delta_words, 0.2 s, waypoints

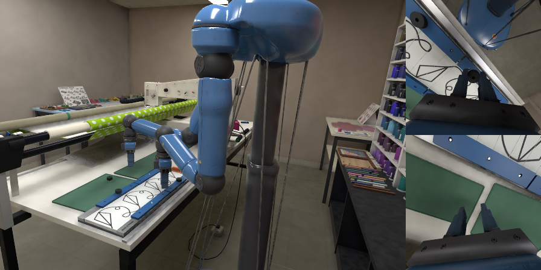R -359 493 1241, 0 100 0, 19 0 -98, 35. L -145 484 992, 0 100 0, 26 0 -97, 26. Base. Camera 1422, 1 25 97, 100 -5 0

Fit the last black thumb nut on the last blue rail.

R left 33 near 21 ccw 24 L right 1 close 9 B500500500
